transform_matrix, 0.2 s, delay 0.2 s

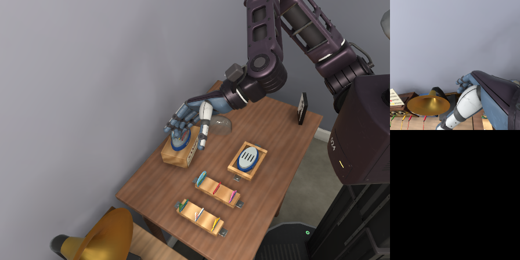R 485 43 473, 51 71 -48, 72 -66 -22, 77, tips 13 -10 103, 16 89 104, 3 69 102, -11 76 103, -23 82 89. Base. Camera 429 400 901, 6 -66 -75, -100 1 -9
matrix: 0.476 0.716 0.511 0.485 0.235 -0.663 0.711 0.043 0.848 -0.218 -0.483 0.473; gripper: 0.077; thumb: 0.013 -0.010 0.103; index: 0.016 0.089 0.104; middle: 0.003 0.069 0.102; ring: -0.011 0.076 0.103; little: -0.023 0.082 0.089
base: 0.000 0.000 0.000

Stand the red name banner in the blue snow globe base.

matrix: 0.475 0.717 0.511 0.485 0.236 -0.663 0.711 0.043 0.848 -0.218 -0.484 0.473; gripper: 0.061; index: 0.013 0.089 0.104; middle: 0.005 0.037 0.066; ring: -0.009 0.033 0.059; little: -0.017 0.033 0.052
